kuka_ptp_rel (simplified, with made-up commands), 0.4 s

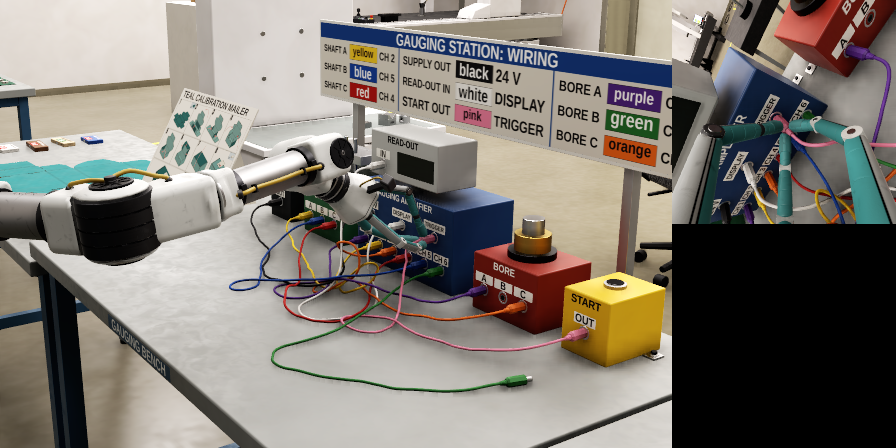R joints 113 59 -95 83 -104 41 22, 860 -312 952, 82 14 -56, -55 -9 -83, 7, tips 0 -8 198, 9 8 199, -8 6 198. Torso joints 185. Base. Camera 99 -1719 1447, 38 88 -28, 92 -40 -1

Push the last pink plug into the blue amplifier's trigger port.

PTP_REL {A1 -0.32, A2 -0.92, A3 0.34, A4 -1.67, A5 0.82, A6 -0.03, A7 -1.18}
GRIP(0.0)
SET_thumb({thumb_x 0.0, thumb_y 3.1, thumb_z -0.9})
SET_index({index_x -2.1, index_y -0.7, index_z -1.4})
SET_middle({middle_x 1.6, middle_y -0.9, middle_z -0.5})
